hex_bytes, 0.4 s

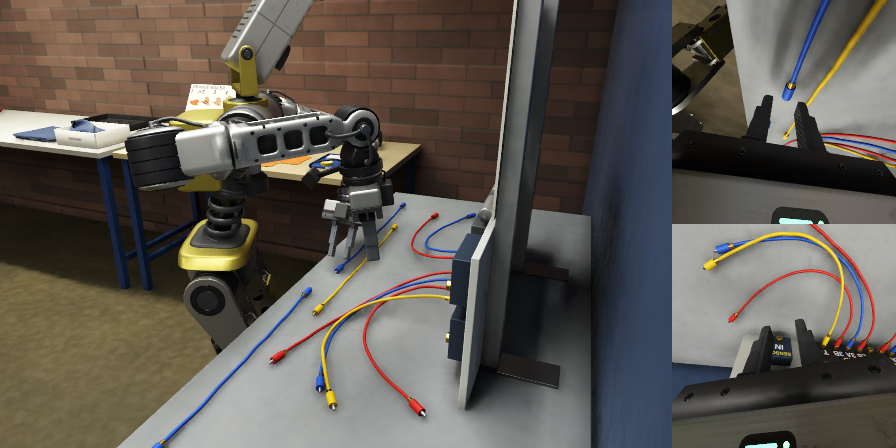R 56 362 796, 14 99 0, 1 0 100, 28. L 1 525 1131, -21 87 -45, 91 0 -42, 28. Base. Camera 569, -1 37 93, 100 1 0

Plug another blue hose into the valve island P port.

800800800800800800BDB820823895800800800BDA800800800
